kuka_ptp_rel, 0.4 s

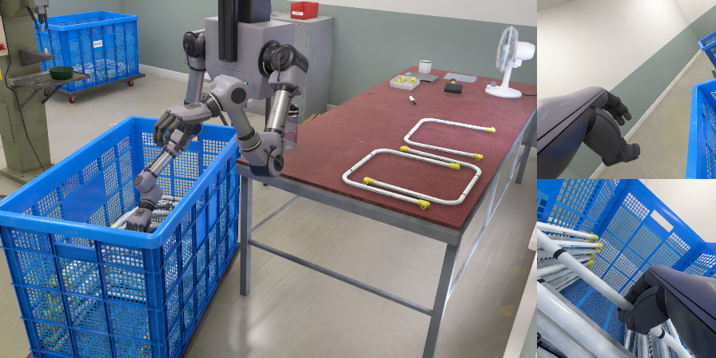R joints -3 10 55 102 -30 -110, 384 -219 404, 32 17 -93, 82 45 36, 0, tips 15 39 123, 21 49 125, 5 45 122, -11 46 121, -30 56 109. L joints 31 14 126 30 -89 -1, 579 250 1019, 44 -16 -88, -83 31 -47, 41, tips 15 -19 124, 23 -75 125, 5 -75 125, -13 -76 122, -34 -76 109. Torso joints 325. Base. Camera 1359 1259 1522, -69 -58 -43, -66 75 3

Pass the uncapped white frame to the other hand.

R: PTP_REL {A1 -9.59, A2 -1.93, A3 23.54, A4 -26.52, A5 1.73, A6 28.96}
L: PTP_REL {A1 0.07, A2 -0.05, A3 -0.08, A4 -0.03, A5 0.01, A6 -0.04}
L: GRIP(41.1)
